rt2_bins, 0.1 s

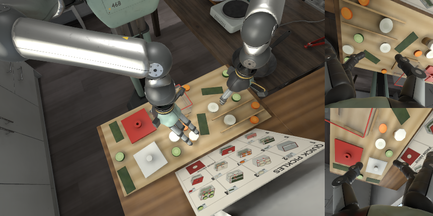R 574 -77 194, 2 1 -100, 87 49 2, 73, tips 0 -49 145, 23 102 129, 0 42 146, -23 102 129. L 570 211 158, -3 2 -100, 22 -98 -2, 72, tips 0 49 145, 23 -103 129, 0 -41 147, -23 -103 129. Base. Camera 777 -137 761, -43 11 -90, 44 89 -10

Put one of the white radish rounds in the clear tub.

0 129 131 118 128 127 112 115 128 121 128 128 128 128 128 129 128 128 128 128 139 126 117 128 129 132 121 128 134 128 128 128 128 128 130 127 128 128 128 128 128 128
